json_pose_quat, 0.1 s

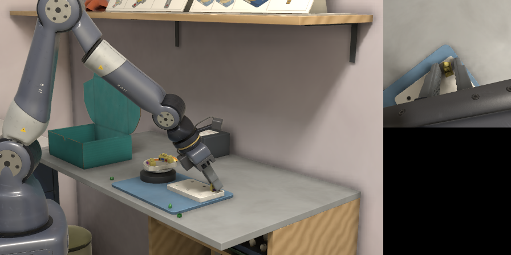R 537 -90 41, 53 0 -85, 0 -100 0, 24. Camera 72 -1333 480, 30 93 -22, 95 -31 0
{"arm": {"position": [0.537, -0.090, 0.041], "rotation": [0.001, -0.961, 0.000, -0.276], "gripper": 0.024}}

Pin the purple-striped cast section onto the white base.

{"arm": {"position": [0.538, -0.090, 0.038]}}
